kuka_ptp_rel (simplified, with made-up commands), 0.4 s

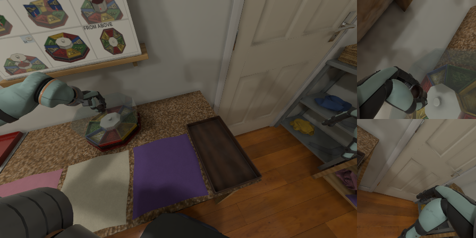R joints 68 92 -35 131 -135 94 -147, 480 -269 975, 0 0 -100, 100 0 0, 81, tips 13 -10 103, 18 89 104, 3 89 105. L joints 126 130 -115 126 -133 68 -150, 430 492 937, 4 6 -100, -94 -34 -6, 15, tips 13 -25 104, 18 -53 105, 4 -52 105. Torso joints 156. Base. Head 20 36. Camera 201 31 1264, 60 28 -75, 33 -94 -8

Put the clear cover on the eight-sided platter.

L: PTP_REL {A1 -0.70, A2 -0.38, A3 -1.33, A4 0.35, A5 -1.54, A6 -1.34, A7 2.61}
L: GRIP(0.2)
L: SET_thumb({thumb_x 1.2, thumb_y 0.2, thumb_z 0.9})
